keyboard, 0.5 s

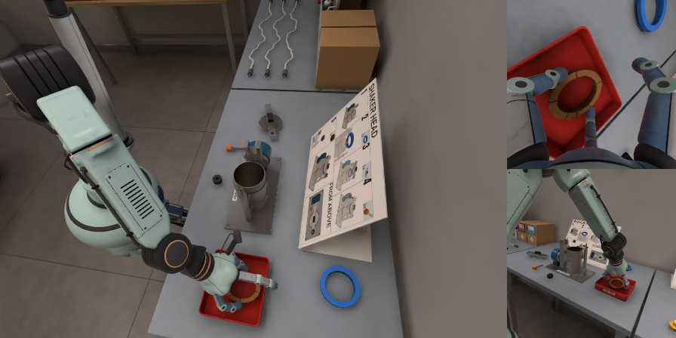R -76 695 142, 55 83 -9, 28 -28 -92, 99, tips 0 -47 144, 62 36 147, -47 24 147. Camera 731, -8 81 58, 100 9 0

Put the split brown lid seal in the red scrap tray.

> d5 r4 s1 z10 thumb 0 -12 1 index 5 3 0 middle -12 10 1
